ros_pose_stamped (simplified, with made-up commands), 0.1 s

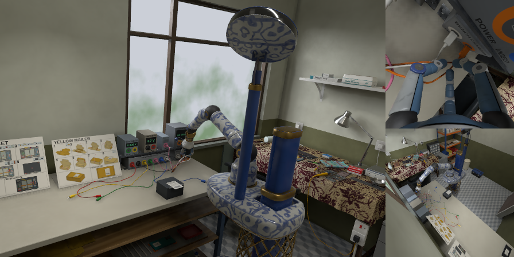R 719 -107 64, 34 -12 -93, 14 -97 18, 14, tips 0 -15 146, 13 7 146, -13 8 146. Base. Camera -876 1141 818, 75 -61 -26, -61 -79 9
pose: {position: {x: 0.7188, y: -0.1065, z: 0.0640}, orientation: {x: 0.980, y: 0.085, z: 0.165, w: 0.077}}
gripper: {position: 0.0137}
thumb: {thumb_x: 0.0000, thumb_y: -0.0147, thumb_z: 0.1461}
index: {index_x: 0.0126, index_y: 0.0074, index_z: 0.1459}
middle: {middle_x: -0.0132, middle_y: 0.0077, middle_z: 0.1457}
base: {forward: 0.0000, left: 0.0000, turn_left: 0.000}

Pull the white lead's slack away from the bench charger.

pose: {position: {x: 0.7232, y: -0.1059, z: 0.0525}, orientation: {x: 0.979, y: 0.085, z: 0.167, w: 0.077}}
gripper: {position: 0.0099}
thumb: {thumb_x: 0.0000, thumb_y: -0.0121, thumb_z: 0.1451}
index: {index_x: 0.0092, index_y: 0.0054, index_z: 0.1444}
middle: {middle_x: -0.0109, middle_y: 0.0065, middle_z: 0.1451}
